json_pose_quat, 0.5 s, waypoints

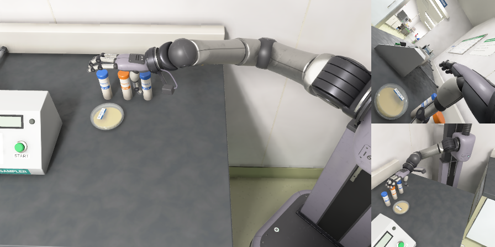R 399 -591 122, 41 -39 -82, 59 -58 57, 81, tips 13 -31 89, 18 110 90, 3 111 91, -11 111 88. Camera 703 14 747, -43 -47 -77, -73 68 -1
{"arm": {"position": [0.399, -0.591, 0.122], "rotation": [0.272, 0.881, 0.370, 0.117], "gripper": 0.081, "thumb": [0.013, -0.031, 0.089], "index": [0.018, 0.110, 0.090], "middle": [0.003, 0.111, 0.091], "ring": [-0.011, 0.111, 0.088]}}

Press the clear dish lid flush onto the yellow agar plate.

{"done": true}
